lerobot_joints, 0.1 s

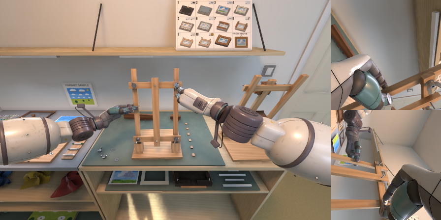R joints 85 57 -61 130 -2 -31 18, 737 -84 1210, 97 8 -22, 4 87 48, 4, tips 22 40 153, 24 76 155, 9 54 93. L joints 110 60 -105 100 -126 -21 -42, 801 155 1119, 6 -98 20, -96 0 27, 1, tips 23 -44 153, 24 -74 155, 9 -56 78. Torso joints 460. Base. Head 0 30. Camera 216 0 1444, 87 0 -50, 0 -100 0
{"right_j1.pos": 84.9, "right_j2.pos": 57.4, "right_j3.pos": -60.9, "right_j4.pos": 129.6, "right_j5.pos": -2.4, "right_j6.pos": -30.8, "right_j7.pos": 18.4, "right_grip.pos": 4, "right_thumb_x.pos": 21.8, "right_thumb_y.pos": 40.4, "right_thumb_z.pos": 152.7, "right_index_x.pos": 23.8, "right_index_y.pos": 75.8, "right_index_z.pos": 154.7, "right_middle_x.pos": 8.6, "right_middle_y.pos": 54.3, "right_middle_z.pos": 93.4, "left_j1.pos": 109.9, "left_j2.pos": 60.4, "left_j3.pos": -104.8, "left_j4.pos": 99.6, "left_j5.pos": -126.2, "left_j6.pos": -21.4, "left_j7.pos": -42.0, "left_grip.pos": 1, "left_thumb_x.pos": 22.5, "left_thumb_y.pos": -43.5, "left_thumb_z.pos": 153.4, "left_index_x.pos": 24.2, "left_index_y.pos": -73.5, "left_index_z.pos": 154.7, "left_middle_x.pos": 8.9, "left_middle_y.pos": -55.9, "left_middle_z.pos": 78.2, "t1.pos": 460.4, "forward.pos": 0.0, "left.pos": 0.0, "turn_left.pos": 0.0, "pan.pos": 0.1, "tilt.pos": 30.1}

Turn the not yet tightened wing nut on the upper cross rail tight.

{"right_j1.pos": 92.4, "right_j2.pos": 60.0, "right_j3.pos": -69.1, "right_j4.pos": 129.1, "right_j5.pos": 4.7, "right_j6.pos": -27.3, "right_j7.pos": 9.0, "right_grip.pos": 3, "right_thumb_x.pos": 21.7, "right_thumb_y.pos": 40.2, "right_thumb_z.pos": 152.7, "right_index_x.pos": 23.1, "right_index_y.pos": 75.7, "right_index_z.pos": 154.9, "right_middle_x.pos": 8.6, "right_middle_y.pos": 54.3, "right_middle_z.pos": 93.5, "left_j1.pos": 109.9, "left_j2.pos": 60.4, "left_j3.pos": -104.9, "left_j4.pos": 99.6, "left_j5.pos": -126.3, "left_j6.pos": -21.5, "left_j7.pos": -41.9, "left_grip.pos": 0, "left_thumb_x.pos": 25.0, "left_thumb_y.pos": -68.4, "left_thumb_z.pos": 144.4, "left_index_x.pos": 28.2, "left_index_y.pos": -51.6, "left_index_z.pos": 146.4, "left_middle_x.pos": 8.8, "left_middle_y.pos": -55.9, "left_middle_z.pos": 78.1, "t1.pos": 460.3, "forward.pos": 0.0, "left.pos": 0.0, "turn_left.pos": 0.0, "pan.pos": 0.0, "tilt.pos": 30.1}
